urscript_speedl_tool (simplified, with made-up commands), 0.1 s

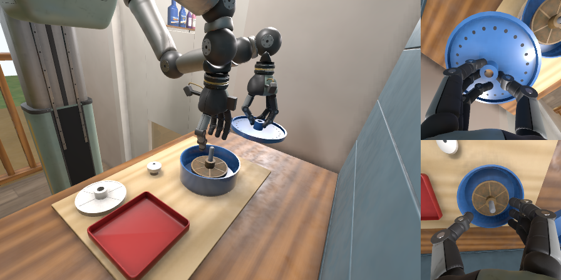R 30 254 492, 3 100 6, 49 -7 87, 66, tips 0 -42 145, 23 40 146, 0 42 147, -23 41 147. L 186 231 610, 8 99 -11, -100 9 1, 22, tips 0 17 144, 23 -16 147, 0 -22 148, -23 -1 141. Base. Camera 403, 5 47 88, 99 -11 0

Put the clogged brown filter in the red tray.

right: speedl(in_tool([-0.010, 0.012, -0.002, 0.00, 0.00, 0.00]), a=5)
right: rq_move(121)
right: set_thumb([0.000, 0.000, 0.000])
right: set_index([0.000, 0.000, 0.000])
right: set_middle([0.000, 0.000, 0.000])
right: set_ring([0.000, 0.000, 0.000])
left: speedl(in_tool([0.000, 0.000, 0.000, 0.00, 0.00, 0.00]), a=5)
left: rq_move(241)
left: set_thumb([0.000, 0.000, 0.000])
left: set_index([0.000, 0.000, 0.000])
left: set_middle([0.000, 0.000, 0.000])
left: set_ring([0.000, 0.000, 0.000])
set_base([0.000, 0.000, 0.00])
